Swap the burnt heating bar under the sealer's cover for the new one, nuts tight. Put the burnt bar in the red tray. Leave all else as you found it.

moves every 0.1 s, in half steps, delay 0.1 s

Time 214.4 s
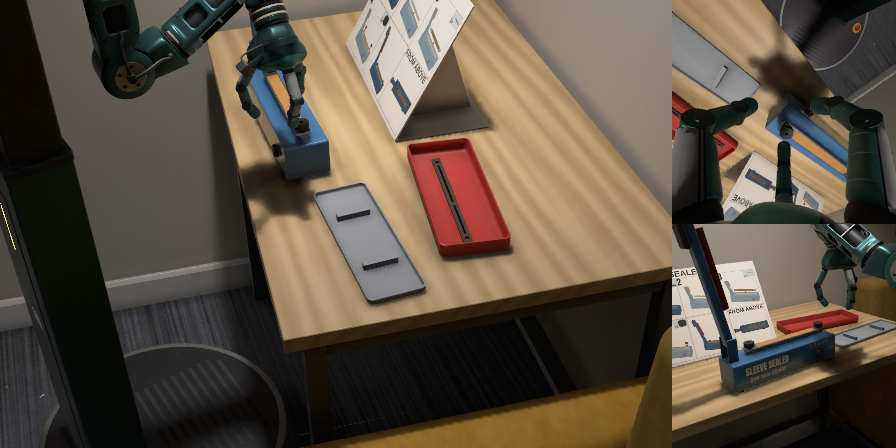C537 R465717618498600497452502588070t500457652i538522652m463521652e405690613

R462468427498498501500
R472474443
R481482461498498501500
R490492480
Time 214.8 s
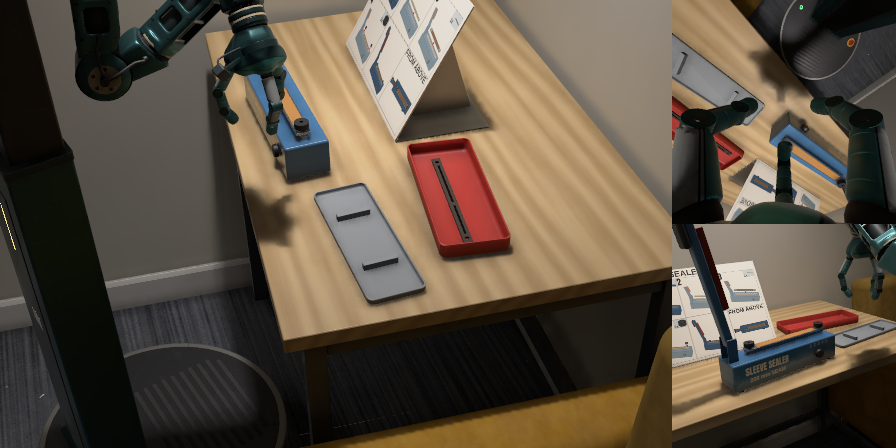C537 R458711604498600496451502587070t500457652i538522652m463521652e397689611

hold
hold
hold
hold
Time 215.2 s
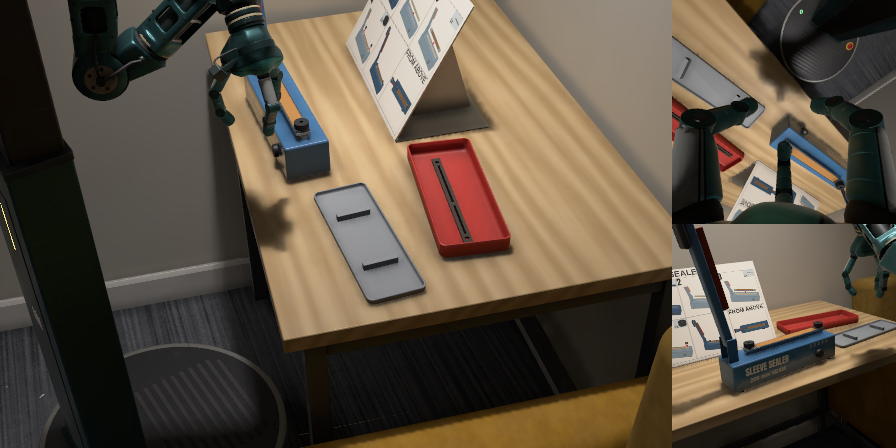C537 R458711603497600496450502587070t500457652i538522652m463521652e395689611

hold
hold
hold
hold
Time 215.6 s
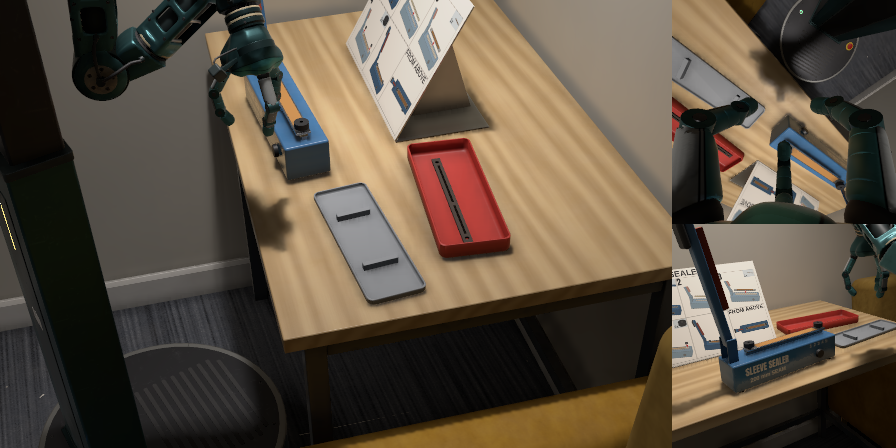C537 R457711603497600496450502587070t500457652i538522652m463521652e396689611

hold
hold
hold
hold
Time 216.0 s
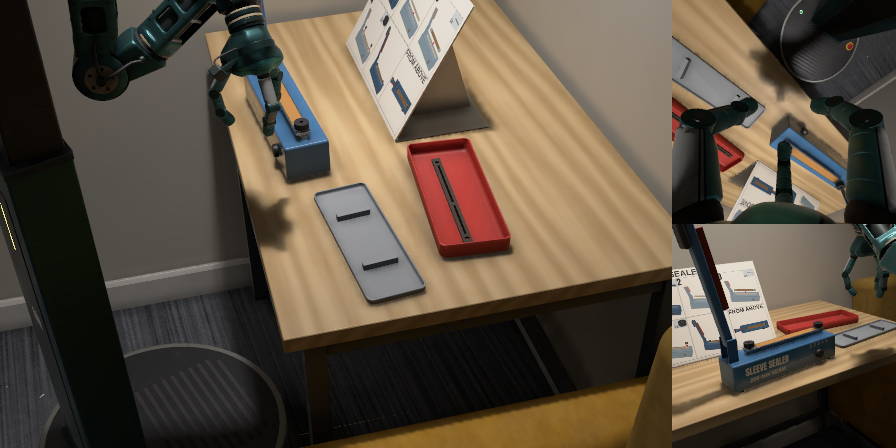C537 R458711603497600496450502587070t500457652i538522652m463521652e396689611

done
